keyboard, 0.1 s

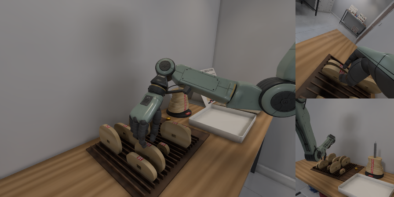R -4 291 410, 0 100 0, -68 0 -73, 12, tips 19 35 149, 20 78 150, 8 53 89, -13 48 80. Camera 416, -1 31 95, 100 2 0

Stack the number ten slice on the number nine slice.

> d1 f6 w1
